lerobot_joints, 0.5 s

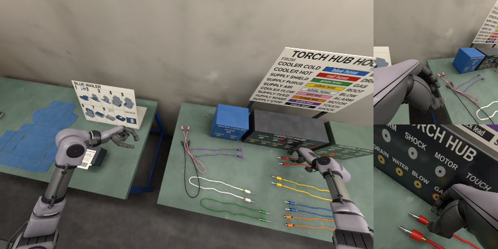R joints 0 49 61 81 -39 -32, 409 -632 47, 5 14 -99, 100 -9 3, 22, tips 15 28 124, 22 66 125, 5 66 125, -11 40 66, -27 38 60. L joints 0 42 122 77 -74 27, 422 243 278, -29 -63 -72, -95 27 14, 23, tips 15 -28 124, 22 -66 125, 5 -66 125, -11 -40 66, -27 -38 59. Torso joints 631. Base. Head 0 64. Camera 222 0 873, 44 0 -90, 0 -100 0
{"right_j1.pos": -0.2, "right_j2.pos": 49.2, "right_j3.pos": 61.1, "right_j4.pos": 81.3, "right_j5.pos": -38.5, "right_j6.pos": -32.0, "right_grip.pos": 23, "right_thumb_x.pos": 14.9, "right_thumb_y.pos": 28.5, "right_thumb_z.pos": 124.0, "right_index_x.pos": 22.1, "right_index_y.pos": 65.7, "right_index_z.pos": 125.1, "right_middle_x.pos": 5.0, "right_middle_y.pos": 65.7, "right_middle_z.pos": 125.0, "right_ring_x.pos": -11.3, "right_ring_y.pos": 40.3, "right_ring_z.pos": 66.1, "right_little_x.pos": -27.1, "right_little_y.pos": 37.8, "right_little_z.pos": 59.5, "left_j1.pos": -0.1, "left_j2.pos": 42.3, "left_j3.pos": 122.3, "left_j4.pos": 77.0, "left_j5.pos": -74.2, "left_j6.pos": 27.4, "left_grip.pos": 24, "left_thumb_x.pos": 15.0, "left_thumb_y.pos": -27.8, "left_thumb_z.pos": 124.4, "left_index_x.pos": 22.1, "left_index_y.pos": -65.6, "left_index_z.pos": 125.5, "left_middle_x.pos": 5.0, "left_middle_y.pos": -65.7, "left_middle_z.pos": 125.4, "left_ring_x.pos": -11.3, "left_ring_y.pos": -40.0, "left_ring_z.pos": 66.1, "left_little_x.pos": -27.1, "left_little_y.pos": -37.7, "left_little_z.pos": 59.2, "t1.pos": 631.3, "forward.pos": 0.0, "left.pos": 0.0, "turn_left.pos": 0.0, "pan.pos": 0.0, "tilt.pos": 63.9}

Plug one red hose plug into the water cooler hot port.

{"right_j1.pos": 6.2, "right_j2.pos": 45.2, "right_j3.pos": 50.8, "right_j4.pos": 84.7, "right_j5.pos": -40.9, "right_j6.pos": -45.3, "right_grip.pos": 23, "right_thumb_x.pos": 14.9, "right_thumb_y.pos": 28.3, "right_thumb_z.pos": 124.0, "right_index_x.pos": 21.9, "right_index_y.pos": 65.9, "right_index_z.pos": 125.3, "right_middle_x.pos": 5.0, "right_middle_y.pos": 65.1, "right_middle_z.pos": 125.1, "right_ring_x.pos": -11.2, "right_ring_y.pos": 40.2, "right_ring_z.pos": 65.4, "right_little_x.pos": -26.8, "right_little_y.pos": 37.8, "right_little_z.pos": 58.8, "left_j1.pos": -0.1, "left_j2.pos": 42.2, "left_j3.pos": 122.4, "left_j4.pos": 77.0, "left_j5.pos": -74.2, "left_j6.pos": 27.4, "left_grip.pos": 24, "left_thumb_x.pos": 14.9, "left_thumb_y.pos": -27.5, "left_thumb_z.pos": 124.4, "left_index_x.pos": 22.5, "left_index_y.pos": -65.6, "left_index_z.pos": 125.5, "left_middle_x.pos": 5.0, "left_middle_y.pos": -65.8, "left_middle_z.pos": 125.4, "left_ring_x.pos": -11.4, "left_ring_y.pos": -40.0, "left_ring_z.pos": 65.6, "left_little_x.pos": -27.4, "left_little_y.pos": -37.8, "left_little_z.pos": 59.0, "t1.pos": 631.3, "forward.pos": 0.0, "left.pos": -0.1, "turn_left.pos": 0.0, "pan.pos": 0.1, "tilt.pos": 63.9}
